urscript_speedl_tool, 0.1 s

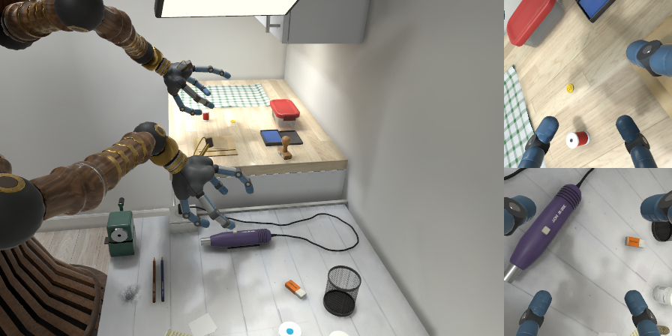R -47 644 880, 65 75 11, 16 0 -99, 137, tips 0 -78 179, 79 0 179, 0 78 179, -78 0 179. L -142 529 1390, 78 61 14, 19 0 -98, 107, tips 0 63 179, 110 0 179, 0 -64 179, -62 0 179. Camera 1582, 2 51 86, 100 -4 0

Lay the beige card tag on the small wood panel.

speedl(in_tool([-0.001, 0.000, -0.004, 0.00, 0.00, 0.00]), a=5) # right
rq_move(77) # right
set_thumb([0.000, 0.000, 0.000]) # right
set_index([0.000, 0.000, 0.000]) # right
set_middle([0.000, 0.000, 0.000]) # right
set_ring([0.000, 0.000, 0.000]) # right
speedl(in_tool([0.049, -0.165, -0.045, 0.00, 0.00, 0.00]), a=5) # left
rq_move(114) # left
set_thumb([0.000, 0.000, 0.000]) # left
set_index([-0.016, 0.000, 0.001]) # left
set_middle([0.000, 0.000, 0.000]) # left
set_ring([0.000, 0.000, 0.000]) # left
